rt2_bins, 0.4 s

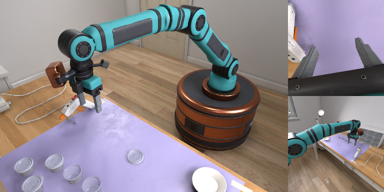R 702 -757 112, 0 0 -100, 60 80 0, 72. Camera 1299 -570 567, -81 1 -58, 4 100 -4

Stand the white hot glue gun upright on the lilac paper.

0 89 88 136 127 128 117 89
